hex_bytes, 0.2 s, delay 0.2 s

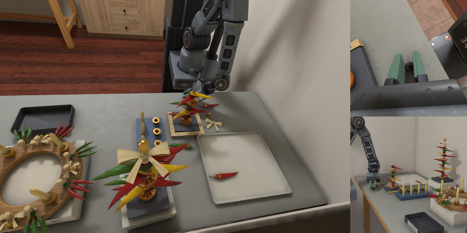R 130 561 573, -70 71 11, 17 1 99, 19. Base. Camera 1392, 10 78 61, 99 -13 0

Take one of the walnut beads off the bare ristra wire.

7F97FB805800800800A8D800800800
